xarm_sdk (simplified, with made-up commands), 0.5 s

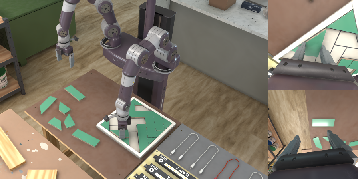R 281 -369 215, 1 -1 -100, 0 100 -1, 94. L 408 156 41, 0 0 -100, -78 -63 0, 51. Base. Camera 1364 792 1382, -64 -39 -66, -56 83 6
right.set_servo_cartesian([281.0, -369.4, 215.0, -179.7, 0.3, -180.0])
right.set_gripper_position(850)
left.set_servo_cartesian([408.3, 155.6, 41.1, -179.9, 0.3, -51.3])
left.set_gripper_position(460)
base.move(0.0, 0.0, 0.0)

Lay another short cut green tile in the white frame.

right.set_servo_cartesian([280.9, -369.2, 215.0, -179.6, 0.3, -180.0])
left.set_servo_cartesian([411.1, 156.3, 36.2, -179.9, 0.3, -51.3])
left.set_gripper_position(407)
base.move(0.1, 0.0, 0.0)
